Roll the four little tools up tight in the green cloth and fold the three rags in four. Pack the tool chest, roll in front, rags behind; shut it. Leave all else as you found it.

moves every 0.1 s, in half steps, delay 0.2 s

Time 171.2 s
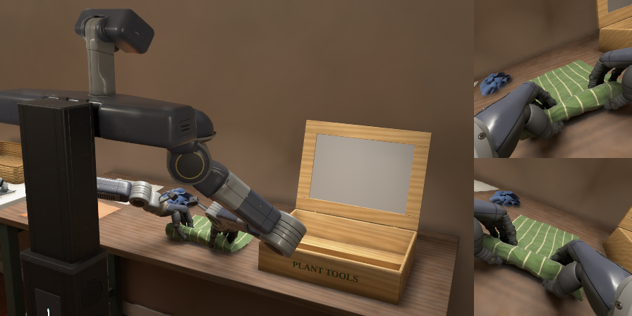C514 R482670639473592529545486588027t515521624i521560625m504565626r488569622l472558609e528618536 L457669652540592495455515412023t516480624i521444626m504439624r487440622l473440609e346619628

Rr500499500 L497510494
Rl500499500 L497510494t500490498i499510497m500502500
R497502497r500499500
L498510493
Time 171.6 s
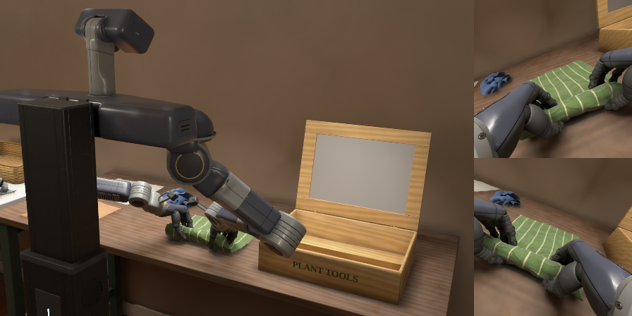C514 R482670638473592529545486588027t515521625i521559625m504564626r488569622l472557609e528619535 L457669651540592495455515412024t516480625i522443627m504440624r488439622l473440609e346619628

Rt500508499
Rt500509498i500496499r500498499 Lt500490499
Rt500511498i500495499m500495498
Rt500512498
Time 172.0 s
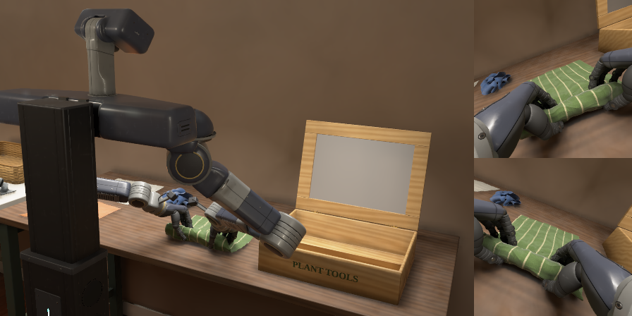C514 R481670638473592529545486588026t515521625i521559625m504564626r488568622l472557609e528619535 L457669651540591495455515412023t516480624i521443627m504440625r488439622l473440609e345619628

Rt500513498i500494499r500499500
R500500497t501514497i499494498m500494498
Rt501514497i499494498 Lt500489499i499511497m500502500
Rl500499500
